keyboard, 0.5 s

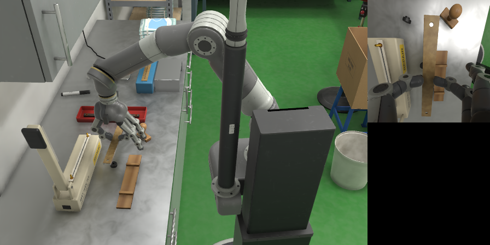R -266 949 1074, 1 100 0, 99 -1 -12, 19, tips 0 -23 158, 30 95 176, 0 19 160, -30 96 176. Base. Camera 1980, -1 63 77, 100 2 0

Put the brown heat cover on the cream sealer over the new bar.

> a97 f14 s4 q2 x15
